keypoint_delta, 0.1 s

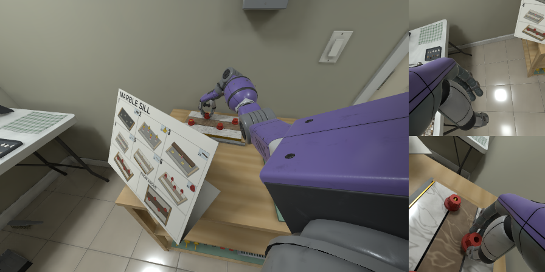R 16 401 634, 0 100 0, -94 0 34, 20, tips 15 29 124, 24 64 126, 7 64 125, -10 40 66. L -537 23 0, 14 91 -40, 30 -42 -86, 30, tips 15 -24 125, 23 -69 125, 6 -69 125, -10 -40 66. Base. Head -49 41. Camera 458, 0 66 75, 100 0 0

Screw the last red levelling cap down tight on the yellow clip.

R500500500494500498506500502t500499500i500499500m500496500r500500500 L500500500499502504502498496t500500500m500500501r500500500 B500500500 E501500
